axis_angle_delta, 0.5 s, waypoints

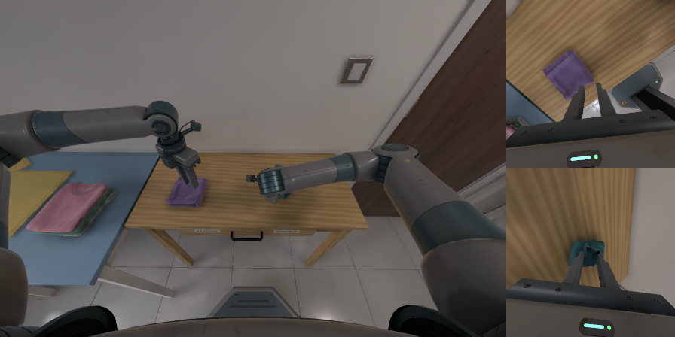R 569 -123 826, 55 -28 -79, 71 -34 62, 32. L 503 224 929, 0 0 -100, -51 -86 0, 28. Base. Head 0 48. Camera 135 1 1417, 67 0 -75, 0 -100 0

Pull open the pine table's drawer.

right position: -4.0 2.1 2.1; rotation: 0.24 -0.40 -0.88 4.2; gripper: 3.5
left position: 0.0 0.0 0.0
base: 0.0 0.0 0.0
head: -0.1 0.0
